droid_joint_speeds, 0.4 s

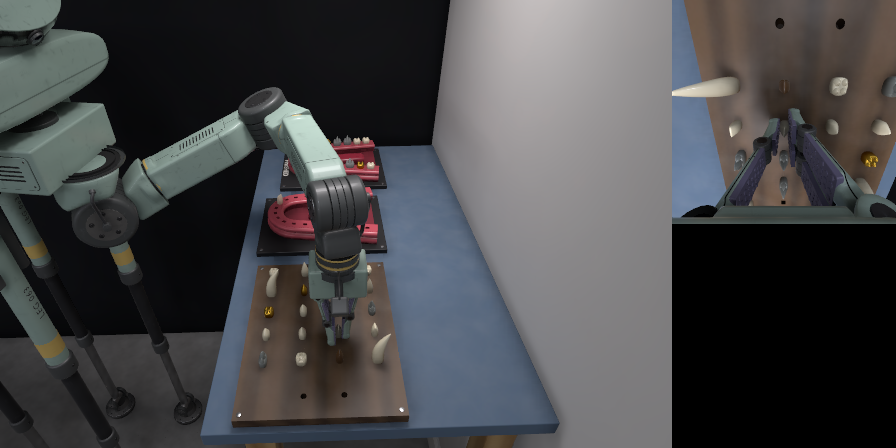R joints -35 111 85 99 69 92 15, 699 -150 19, 0 0 -100, -99 -17 0, 10. Torso joints 569. Camera 770 -622 584, -12 80 -59, 99 14 -1

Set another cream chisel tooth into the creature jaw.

[-0.03, 0.08, -0.10, -0.05, -0.09, 0.10, 0.05, 1.00, 0.000]
